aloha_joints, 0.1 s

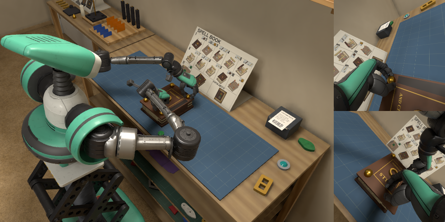R joints 84 39 -86 123 46 -77 69, 442 -15 86, -1 0 -100, 95 30 -1, 12, tips 15 33 124, 24 60 125, 6 60 125, -10 40 66, -21 39 59. L joints 80 16 -72 70 68 -60 3, 612 -48 88, 1 0 -100, -67 74 -1, 16, tips 17 -31 124, 24 -62 125, 5 -61 125, -10 -43 55, -22 -42 51. Torso joints 257. Base. Camera -193 -859 1081, 46 56 -70, 77 -63 0
[1.393, 0.274, -1.251, 1.220, 1.184, -1.039, 0.054, 0.16, 0.017, -0.031, 0.124, 0.024, -0.062, 0.125, 0.005, -0.061, 0.125, -0.010, -0.043, 0.055, -0.022, -0.042, 0.051, 1.466, 0.686, -1.500, 2.148, 0.805, -1.347, 1.206, 0.13, 0.015, 0.033, 0.124, 0.024, 0.060, 0.125, 0.006, 0.060, 0.125, -0.010, 0.040, 0.066, -0.021, 0.039, 0.059, 0.257, 0.000, 0.000, 0.000]

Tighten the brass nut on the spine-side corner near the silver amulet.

[1.391, 0.256, -1.226, 1.166, 1.266, -1.046, -0.116, 0.01, 0.016, -0.064, 0.110, 0.021, -0.047, 0.120, 0.005, -0.046, 0.118, -0.010, -0.043, 0.056, -0.021, -0.041, 0.051, 1.458, 0.685, -1.509, 2.143, 0.801, -1.341, 1.206, 0.15, 0.015, 0.032, 0.124, 0.025, 0.061, 0.125, 0.006, 0.061, 0.125, -0.010, 0.040, 0.066, -0.021, 0.039, 0.059, 0.256, 0.000, 0.000, 0.000]
